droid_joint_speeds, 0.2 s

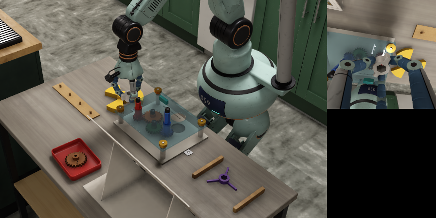R joints 5 9 113 2 47 104, 402 -35 124, 0 0 -100, -35 -94 0, 29, tips 0 -23 146, 20 11 146, -19 11 146. Torso joints 165. Base. Camera 1171 1030 1115, -51 -59 -63, -77 64 2

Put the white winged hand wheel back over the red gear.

[0.04, -0.33, 0.36, 0.01, -0.03, -0.05, 0.90, 0.000, 0.000, 0.000, 0.000, 0.000, 0.000, 0.000, 0.000, 0.000, 0.000, 0.000, 0.000, 0.00]
